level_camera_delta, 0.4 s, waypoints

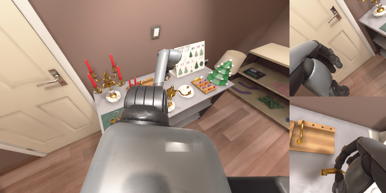R 139 495 588, -9 96 -28, 0 28 96, 0, tips 16 36 107, 25 53 108, 6 45 64, -14 43 56. L -467 278 -130, -2 100 1, 39 1 -92, 39, tips 17 -19 124, 26 -75 125, 6 -75 125, -13 -40 67. Base. Head -84 50. Camera 688, 0 77 64, 100 0 0

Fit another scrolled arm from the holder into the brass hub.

R533472465501458499500t508519490i499482487m500500501r500500500 L500500500500500500501t500500500i500500500m500500500r500500500 B500500500
